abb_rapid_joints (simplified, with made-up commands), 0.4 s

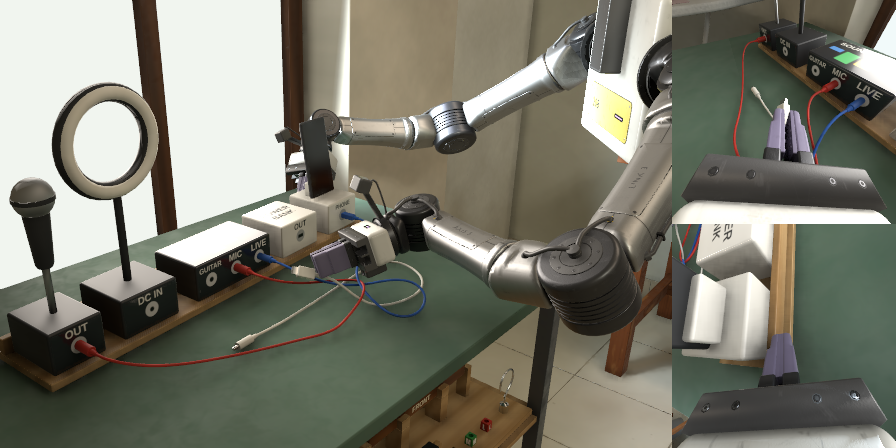R joints 48 24 -41 68 86 -69 141, 648 -119 43, 15 75 -65, 88 -40 -26, 0. L joints 46 45 -72 110 -18 -83 -101, 587 272 77, 89 37 -26, 33 -92 -21, 4. Torso joints 253. Base. Camera 526 1212 529, 4 -92 -38, -100 -4 0
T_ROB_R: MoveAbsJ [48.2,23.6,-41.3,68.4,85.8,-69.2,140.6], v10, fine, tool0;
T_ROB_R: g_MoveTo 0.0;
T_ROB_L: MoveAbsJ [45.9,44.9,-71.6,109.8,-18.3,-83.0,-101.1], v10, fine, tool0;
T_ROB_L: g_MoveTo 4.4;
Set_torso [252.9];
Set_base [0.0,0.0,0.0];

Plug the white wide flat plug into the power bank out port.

T_ROB_R: MoveAbsJ [48.2,23.6,-41.3,68.5,85.8,-69.2,140.7], v10, fine, tool0;
T_ROB_L: MoveAbsJ [48.5,43.0,-78.0,112.5,-21.5,-83.3,-113.7], v150, fine, tool0;
T_ROB_L: g_MoveTo 0.0;
